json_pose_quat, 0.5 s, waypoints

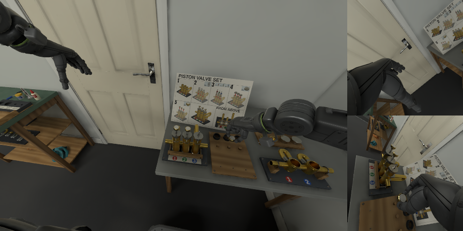R 451 -167 181, 0 0 -100, 70 71 0, 10, tips 13 23 104, 13 55 105, 6 37 53, -8 34 48, -18 34 44. L 445 368 386, 0 0 -100, -100 0 0, 81, tips 13 10 103, 18 -89 104, 3 -90 105, -11 -90 102, -24 -88 86. Base. Camera 135 13 563, 72 11 -68, 15 -99 0
{"right": {"position": [0.451, -0.167, 0.181], "rotation": [0.000, 0.378, 0.926, -0.001], "gripper": 0.010, "thumb": [0.013, 0.023, 0.104], "index": [0.013, 0.055, 0.105], "middle": [0.006, 0.037, 0.053], "ring": [-0.008, 0.034, 0.048], "little": [-0.018, 0.034, 0.044]}, "left": {"position": [0.445, 0.368, 0.386], "rotation": [0.001, 0.707, -0.707, -0.001], "gripper": 0.081, "thumb": [0.013, 0.010, 0.103], "index": [0.018, -0.089, 0.104], "middle": [0.003, -0.090, 0.105], "ring": [-0.011, -0.090, 0.102], "little": [-0.024, -0.088, 0.086]}, "base": [0.000, 0.000, 0.000]}

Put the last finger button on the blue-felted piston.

{"right": {"position": [0.471, -0.058, 0.216], "rotation": [0.002, 0.283, 0.959, 0.000], "gripper": 0.000, "thumb": [0.013, 0.035, 0.101], "index": [0.014, 0.042, 0.102], "middle": [0.005, 0.038, 0.053], "ring": [-0.009, 0.036, 0.047], "little": [-0.018, 0.035, 0.043]}, "left": {"position": [0.446, 0.368, 0.386], "rotation": [0.001, 0.707, -0.707, 0.000]}}
